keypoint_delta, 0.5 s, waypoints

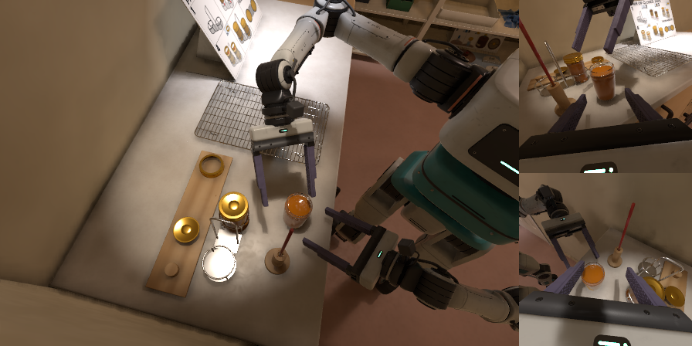R 87 566 253, 17 69 -70, -98 1 -22, 100. L 174 656 208, -72 37 58, 63 0 78, 92. Base. Camera 1621, 3 88 48, 100 -4 0

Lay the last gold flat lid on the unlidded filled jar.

R403477516472528506467528549 L456515537 B500500500
